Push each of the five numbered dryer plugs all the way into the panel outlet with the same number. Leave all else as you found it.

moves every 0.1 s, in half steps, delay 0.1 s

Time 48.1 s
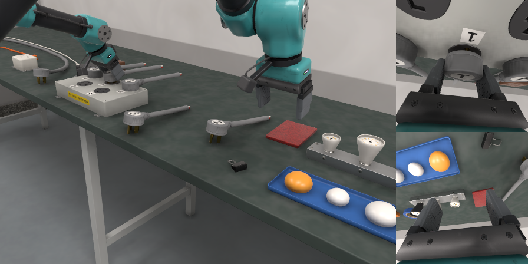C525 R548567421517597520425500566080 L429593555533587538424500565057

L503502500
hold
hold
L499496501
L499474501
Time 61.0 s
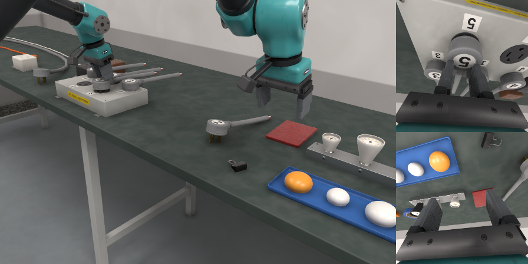C525 R548567421517597520425500566080 L426588533517597520424500565030

L500550497
L500554497
L500556497
L500554497
L500552497
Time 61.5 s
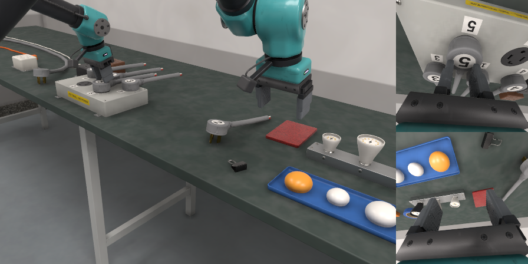C525 R548567421517597520425500566080 L426590532517597520424500565030

L500552497
L499556496
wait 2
L499524496
L505496493
L525484477
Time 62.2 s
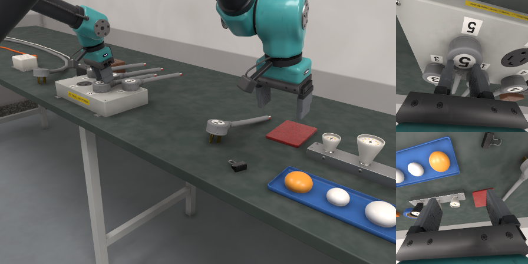C525 R548567421517597519425500566080 L426590532517597519424500565030

L552478462501502499540
L574484448502504496540
L586490440503506494540
L593492436505508493536
L593496436505508493500
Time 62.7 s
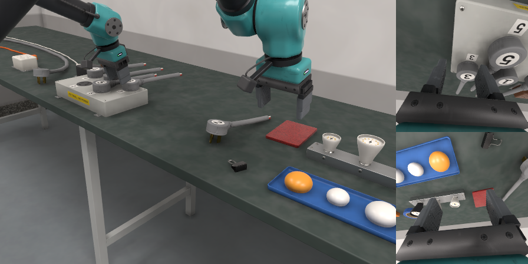C525 R548567421517597519425500566080 L446586518521596520427501568062

L593496436505508493500
L593496436506510492500
L593498436506510492500
L593498436506510492500
L592498437506510492500
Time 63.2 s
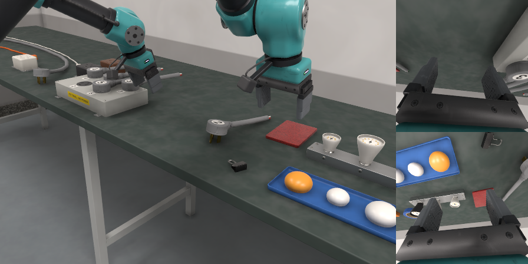C525 R548567421517597519425500566080 L471585500529593523433502574080

L594498434506510492500
L593498436506510492500
L593498436506510492500
L593500436506510492500
L592500434505508493500
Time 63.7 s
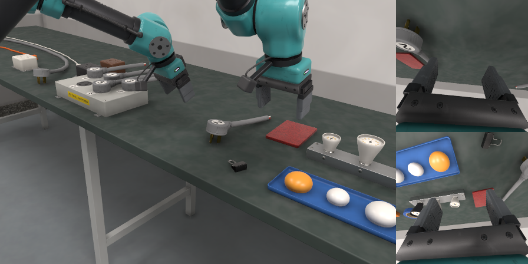C525 R548567421517597519425500566080 L494585484537589525440503580080

L590500436503508494500
L587502438503506494500
L574504448
L555504462501502499500
L530504480501502499500
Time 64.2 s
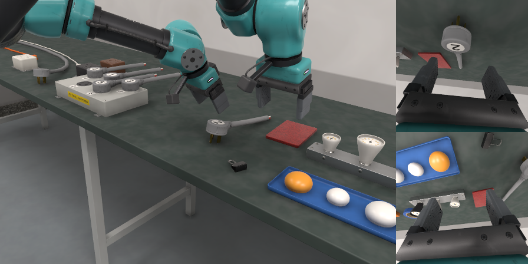C525 R548567421517597519425500566080 L517586467542587525444503583080

hold
hold
hold
L504520504
L510542507500498500500
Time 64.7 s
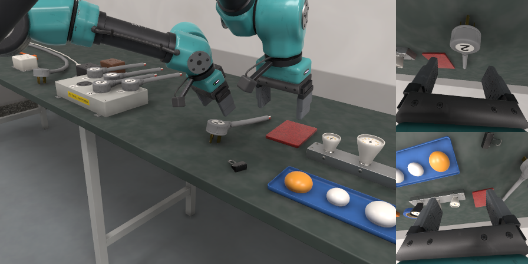C525 R548567421517597519425500566080 L518587467543587525445503583080

L512556508
L511552506
L507544505
L506532503
L504516502
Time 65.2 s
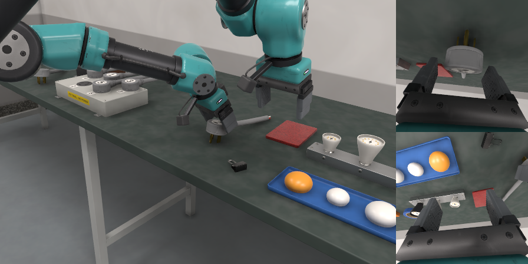C525 R548567421517597519425500566080 L521599468542587526444503583080

hold
hold
L500500500500500500467
L500500500
hold
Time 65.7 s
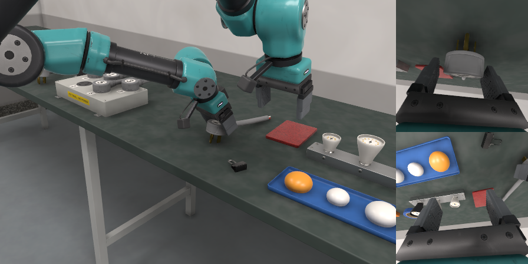C525 R548567421517597519425500566080 L521600468542587526444503583066

hold
hold
hold
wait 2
L493470504
L483438511
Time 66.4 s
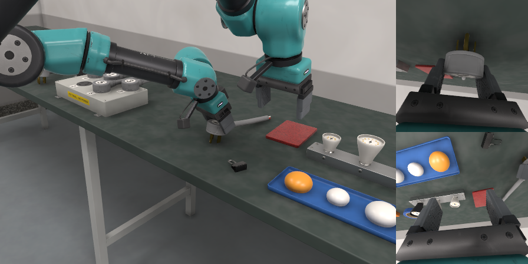C525 R548567421517597519425500566080 L521600468542587526444503583057

L464422526
L443428539501498499500
L426440550
L419454554503498497500
L414466558
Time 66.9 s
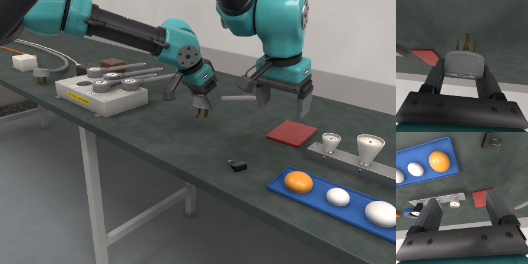C525 R548567421517597519425500566080 L507582478543586527443502582057

L413472559503498497500
L413480559503498497500
L410482562503498497500
L410488562503498497500
L413492559503498497500
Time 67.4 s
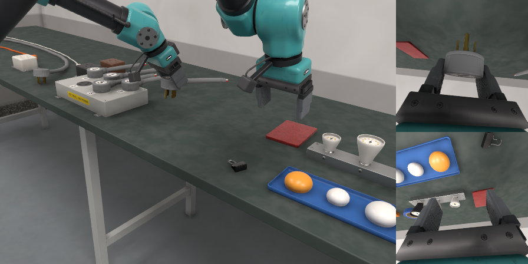C525 R548567421517597520425500566080 L483576494544585530442502581057

L411494560503498497500
L410496562503498497500
L411498560504498496500
L410498559504496496500
L409498560
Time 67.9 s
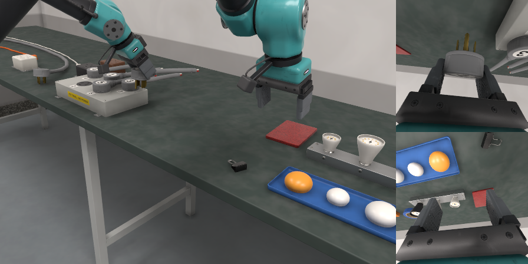C525 R548567421517597520425500566080 L459575511546582533440501580057

L413498559503498497500
L410498562504498496500
L410498562
L411498560503498497500
L410498562
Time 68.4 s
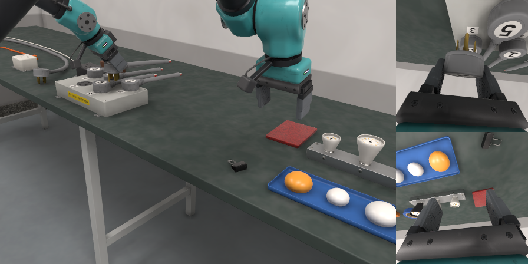C525 R548567421517597520425500566080 L437575526548580536439501579057

L410500562504498499500
L411504560504498499500
L414514558503498497500
L422528554
L446538536
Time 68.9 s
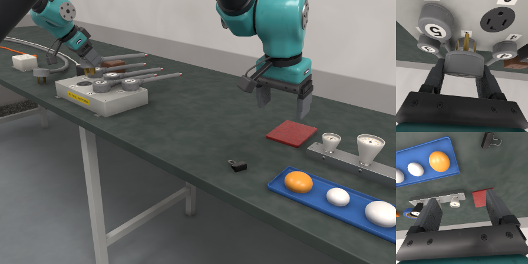C525 R548567421517597520425500566080 L411577544549578539437500578057

L470542520
L490528507
hold
L500498500501498499500
hold
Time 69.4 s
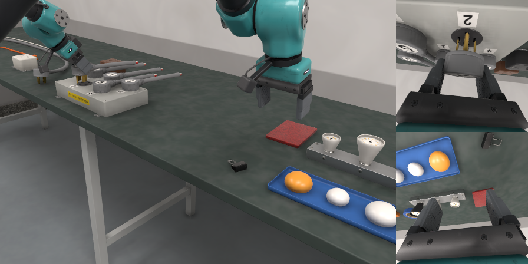C525 R548567421517597519425500566080 L406585548549578539437500578057

L500498500
hold
hold
L505502506
L512508510500502500500
L510512507
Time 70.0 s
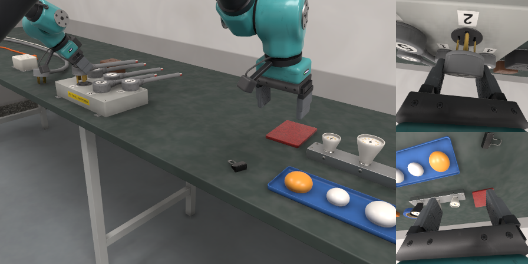C525 R548567421517597519425500566080 L406585548549578539437500578057

L503514503
L499518501
L500522500
L500524500
L500524500
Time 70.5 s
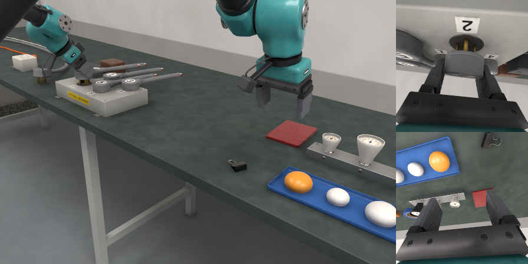C525 R548567421517597519425500566080 L407590549549578539437500578057

L500528500
L500530500
L500524500
hold
hold
